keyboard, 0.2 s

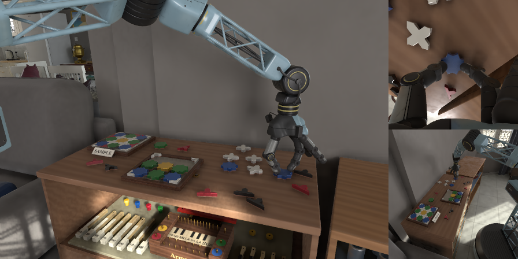R 275 386 776, 0 100 0, 95 0 30, 27, tips 0 -25 176, 30 124 158, 0 25 179, -30 125 157. Base. Camera 422, -1 31 95, 100 4 0

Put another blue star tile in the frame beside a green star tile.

> x15 thumb 0 4 -2 index 0 -5 5 middle 0 -9 -3 ring 0 -5 4
